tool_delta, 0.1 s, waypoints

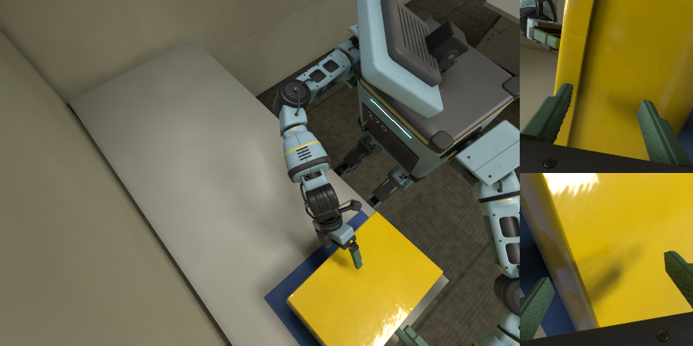R 250 844 175, 39 78 -49, 50 -62 -60, 109. L 415 915 -24, -64 0 77, 1 100 0, 65. Base. Camera 1022, 1 89 46, 100 -1 0

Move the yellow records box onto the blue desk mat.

R501527448500500500500 L500453489500500501520 B500500500
